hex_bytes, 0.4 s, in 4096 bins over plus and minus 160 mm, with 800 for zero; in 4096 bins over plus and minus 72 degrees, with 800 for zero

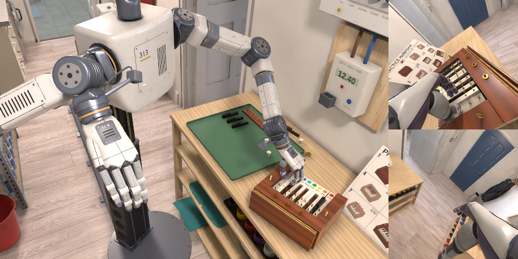R -133 479 449, 0 100 0, 60 0 -80, 96, tips 15 -12 123, 21 106 124, 4 106 125, -13 107 122, -28 104 102. L 374 929 880, 3 100 -3, -69 4 72, 22, tips 15 -28 124, 23 -66 125, 6 -65 125, -10 -40 66, -21 -39 59. Base. Camera 1056, 0 61 79, 100 0 0

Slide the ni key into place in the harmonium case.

80080080080080080000080080080080080080080080080080080080080080080080180485D800800800C22800800800800800800800800800800800800800800800800800800
